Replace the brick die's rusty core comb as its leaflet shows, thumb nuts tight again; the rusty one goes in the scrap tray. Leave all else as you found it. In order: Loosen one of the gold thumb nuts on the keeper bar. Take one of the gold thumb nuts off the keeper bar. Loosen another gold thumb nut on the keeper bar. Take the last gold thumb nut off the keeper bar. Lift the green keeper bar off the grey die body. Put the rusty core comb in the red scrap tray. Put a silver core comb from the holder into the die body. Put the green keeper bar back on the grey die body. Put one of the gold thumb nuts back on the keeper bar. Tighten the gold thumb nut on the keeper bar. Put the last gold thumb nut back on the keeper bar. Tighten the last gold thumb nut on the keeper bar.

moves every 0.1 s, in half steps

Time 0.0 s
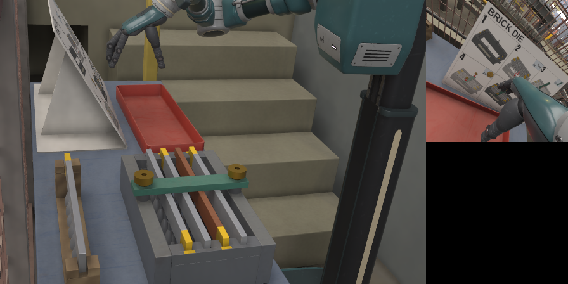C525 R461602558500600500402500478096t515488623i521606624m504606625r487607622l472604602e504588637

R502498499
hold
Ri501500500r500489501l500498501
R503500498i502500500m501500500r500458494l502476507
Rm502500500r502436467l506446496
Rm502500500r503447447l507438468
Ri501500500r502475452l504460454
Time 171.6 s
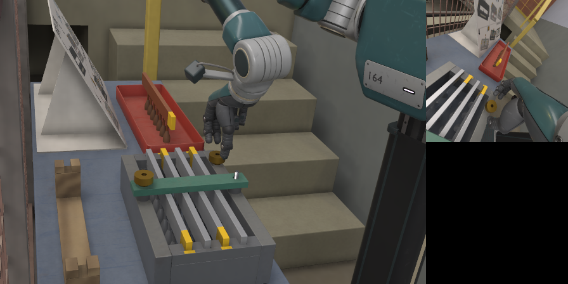C525 R511609473500600500469500595047t514516624i524578625m507578626r490540566l479539560e491526514

hold
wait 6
R504510502t501505501i500495501m500494500
R505522506
R504526505t500505500
R501524502t500505500i500494500m500494500
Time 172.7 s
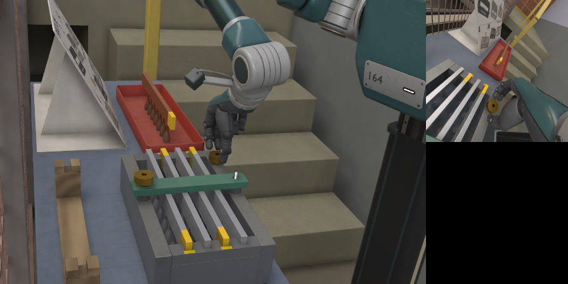C525 R511613474500600500469500595039t515520625i524574626m507573626r490540566l479539560e491528514

R503514500t500505500i500493500m500494500
Ri500493500m500494500
Rt500505500i500493500m500494500
Rt500506500i500493500m500494500
Rt500505499i499497499m500498499
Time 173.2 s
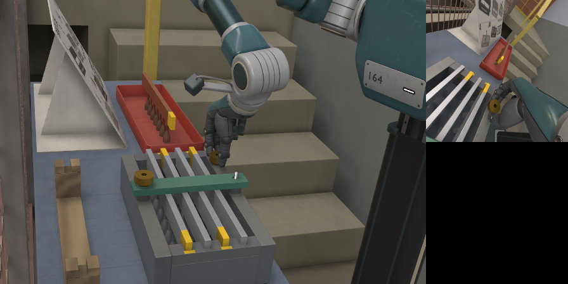C525 R511615474500600500469500595026t515525625i524565626m507566626r490540566l479539560e490530513

R502498499t501514496i499494498m499495497r500500498l500500498
R502486499t502522493i498491496m499491495r500500497
R503468498500498500500t502523492i498489496m499490495l501500497
R505444494500480500500t502523493i498487496m500489496r500500497
R508430487500458500500t502522493r500500497l501500498
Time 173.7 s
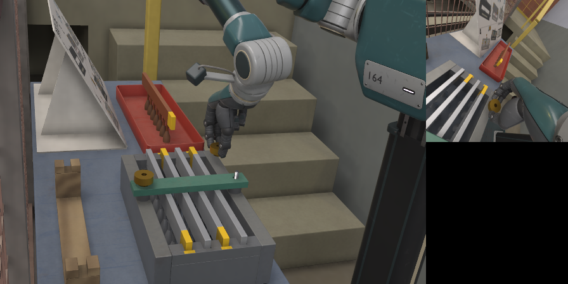C525 R511611473500600500467500594023t515527624i524565625m506565625r490540563l479539557e491526515

R512450476501428502500l500500498e515460497
R514482468501404502500r500500497l500500498e513472491
R514498462501392502500e506486498
R514500465501390502500r500501497l500501498e500490517
R514500465498388501500e497492537
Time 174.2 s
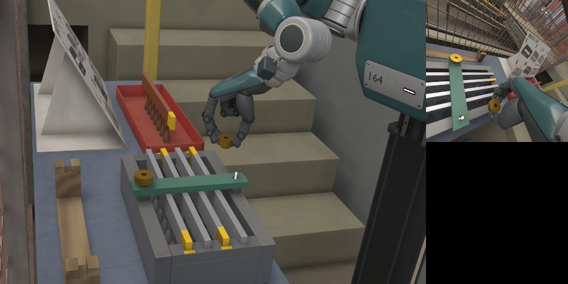C525 R514602465500600501406500533023t515527624i524565626m506565625r490540559l479540554e494519515

R514500465498388501500e495496554
R514500465500390500500r500501498l500501498e491502569
R513500463500390500500e491510583
R513500463498390501500e492518590
R514498465498392501500r499501499l500501499e497520587
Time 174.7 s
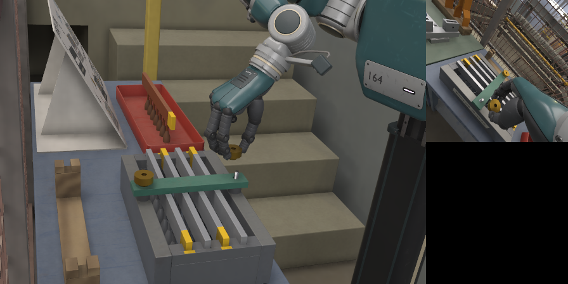C525 R517603455500600501423500436023t515527624i524565626m506565625r490541557l478541551e492520532

R512498469497404500500e502514568
R510500473497422500500
R506504481499448498500
R505508489499472498500e496518515
R502508496499488498500e494522512
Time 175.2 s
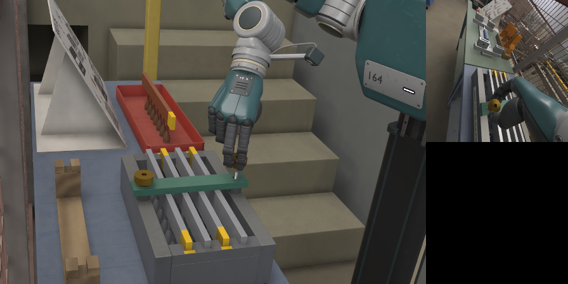C525 R519604449499600501474500403023t515527624i524565626m506565625r490542556l478542551e492522542

hold
hold
hold
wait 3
R503502498
R503504498
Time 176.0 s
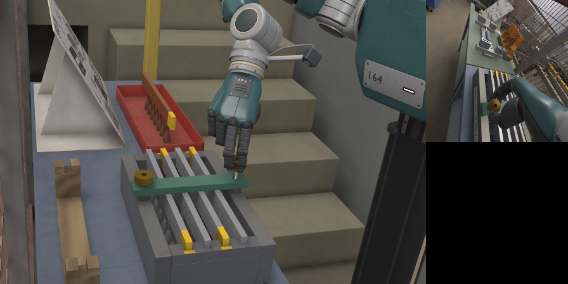C525 R519605449500600500476500403023t515527624i524565626m506565625r490542556l478542551e491524542

R504506499
R504508499
R504508499
R502508499
R502508499
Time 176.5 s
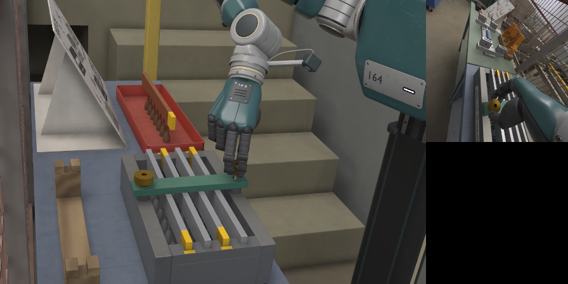C525 R519607449500600500476500403023t515527624i524565625m506565625r490542556l478542551e491525541

R502508499500502500500
R502504499500516500500
R502502499500534500500
R500502500500566500500
R501502502500594500500e498502412
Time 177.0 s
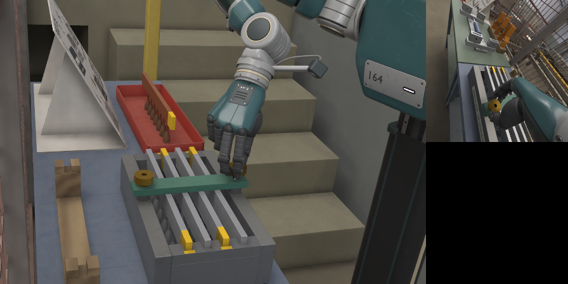C525 R519608449501600500451500413023t515526624i525564625m506565625r490542556l478542551e489528536

R503502500500610500500
R503502500501616502500
R503500500501620502500e520506374
R503500500501620502500
R504500499502620499500e530500406
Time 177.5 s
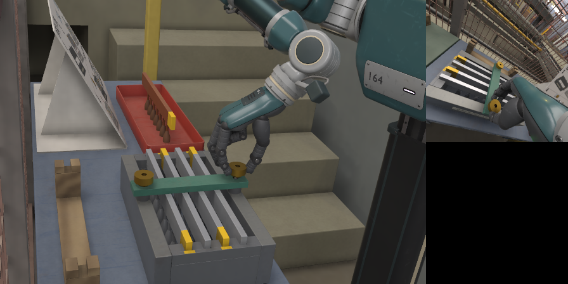C525 R519608449500600499400500499023t514526624i524564625m506565625r490542556l478542551e493529506

R504500499502620499500t505523493r500501500
R504500499503622500500
R504500499502620499500
R504500499500620500500
R504500499500620500500
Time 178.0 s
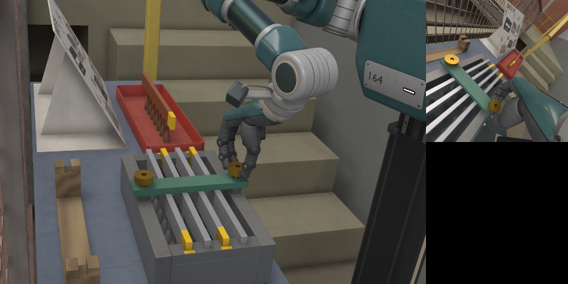C525 R519608449499600500455500589023t514527624i525564625m506565625r490543556l478542551e496534494

R503500498499620498500
R503500498499620498500e484518526
R502500499499620498500
R502500499499620498500
R500500500499620498500
